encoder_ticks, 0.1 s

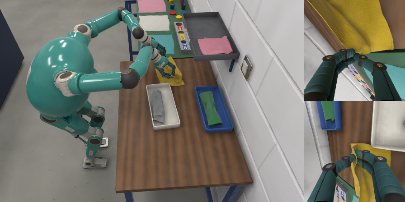R joints 129 48 -88 98 66 -77 -100, 636 -42 83, 61 -4 -79, -79 -8 -61, 0, tips 0 -5 144, 12 8 146, -12 7 145. L joints 104 70 -64 120 -126 84 -135, 601 179 74, 67 5 -74, -65 53 -55, 0, tips 0 6 144, 12 -7 146, -12 -4 145. Torso joints 366. Base. Camera 451 -1133 1045, 4 68 -74, 100 -6 -1
3515,2593,1041,3164,2803,1172,910,0,0,-5,144,12,8,146,-12,7,145,3231,2842,1318,3414,611,3008,509,0,0,6,144,12,-7,146,-12,-4,145,366,0,0,2048

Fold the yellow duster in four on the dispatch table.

3513,2598,1041,3185,2804,1166,914,0,0,0,142,12,3,144,-12,3,143,3225,2844,1316,3433,609,3016,524,0,0,2,142,12,-3,144,-12,-2,144,366,0,0,2048
